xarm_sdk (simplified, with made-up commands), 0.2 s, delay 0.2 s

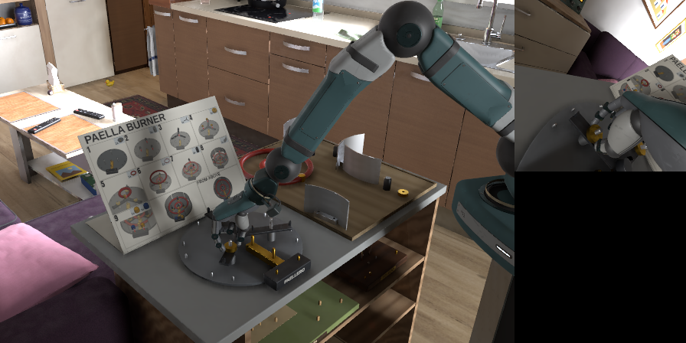R 610 -204 61, 0 0 -100, 93 -37 0, 6, tips 1 33 123, 25 62 125, 6 44 70. Base. Camera 778 742 751, -21 -86 -46, -97 23 1
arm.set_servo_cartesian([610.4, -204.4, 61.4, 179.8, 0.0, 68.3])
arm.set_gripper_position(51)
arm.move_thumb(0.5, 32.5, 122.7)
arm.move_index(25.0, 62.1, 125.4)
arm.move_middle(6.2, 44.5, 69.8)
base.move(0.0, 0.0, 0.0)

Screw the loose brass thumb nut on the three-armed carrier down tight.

arm.set_servo_cartesian([609.2, -205.0, 62.3, 179.9, -0.1, 68.2])
arm.set_gripper_position(0)
arm.move_thumb(18.3, 34.7, 122.0)
arm.move_index(16.1, 59.1, 123.3)
arm.move_middle(6.2, 44.5, 69.0)
